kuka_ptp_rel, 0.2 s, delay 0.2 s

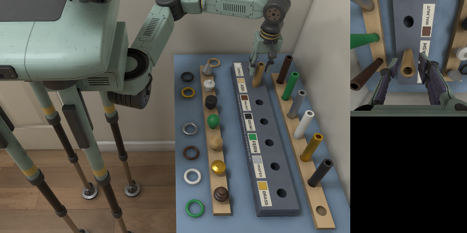R joints -74 104 77 101 74 99 60, 679 180 131, 0 0 -100, -100 0 0, 45. Torso joints 618. Base. Camera 356 -656 901, 1 62 -78, 100 -1 0

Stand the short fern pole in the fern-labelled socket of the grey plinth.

PTP_REL {A1 2.88, A2 2.17, A3 -0.92, A4 -4.82, A5 -1.33, A6 2.08, A7 1.00}
